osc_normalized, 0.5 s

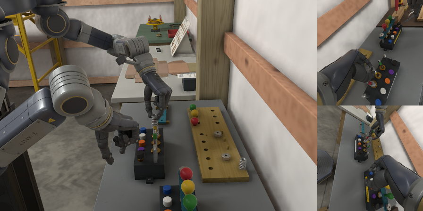R 363 -294 212, 0 0 -100, 47 88 0, 17, tips 15 24 124, 15 69 125, 7 43 74, -10 40 66, -21 39 59. L 444 -22 171, -14 -20 -97, -79 61 -1, 6, tips 15 -33 124, 16 -63 125, 7 -45 63, -10 -43 56, -22 -42 51. Base. Camera 481 -848 598, -2 90 -43, 100 1 -4

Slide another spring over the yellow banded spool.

[0.000, 0.000, 0.000, 0.000, 0.000, 0.000, 0.65, 0.000, 0.000, 0.000, 0.000, 0.000, 0.000, 0.000, 0.000, 0.000, 0.000, 0.000, 0.000, 0.000, 0.000, 0.000, 0.002, -0.002, -0.057, 0.000, 0.000, 0.000, 1.00, 0.000, 0.000, 0.000, 0.000, 0.000, 0.000, 0.000, 0.000, 0.000, 0.000, 0.000, 0.000, 0.000, 0.000, 0.000, 0.000, 0.000, 0.000]
